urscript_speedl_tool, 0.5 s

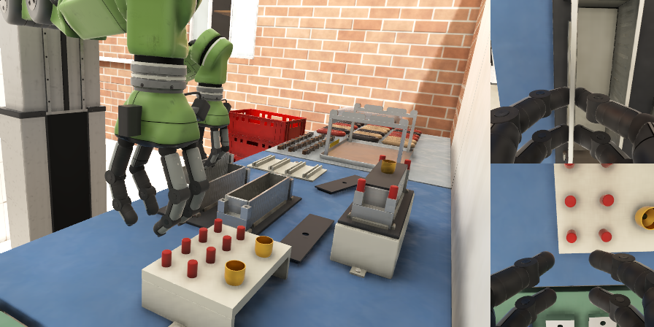R -93 188 415, 0 100 -1, 88 0 -48, 28, tips 18 -22 146, 18 22 147, -18 22 147, -18 -23 147. L -73 239 836, 0 100 0, 88 0 -48, 0, tips 19 6 146, 18 -7 146, -18 -7 146, -18 6 146. Base. Camera 325, 2 27 96, 100 -8 0

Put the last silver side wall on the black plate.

speedl(in_tool([0.000, 0.000, 0.000, 0.00, 0.00, 0.00]), a=5) # right
rq_move(198) # right
set_thumb([0.000, 0.000, 0.000]) # right
set_index([0.000, 0.000, 0.000]) # right
set_middle([0.000, 0.000, 0.000]) # right
set_ring([0.000, 0.000, 0.000]) # right
speedl(in_tool([0.000, 0.001, 0.014, 0.00, 0.00, 0.00]), a=5) # left
rq_move(255) # left
set_thumb([0.000, 0.000, 0.000]) # left
set_index([0.000, 0.000, 0.000]) # left
set_middle([0.000, 0.000, 0.000]) # left
set_ring([0.000, 0.000, 0.000]) # left
set_base([0.000, 0.000, 0.000])
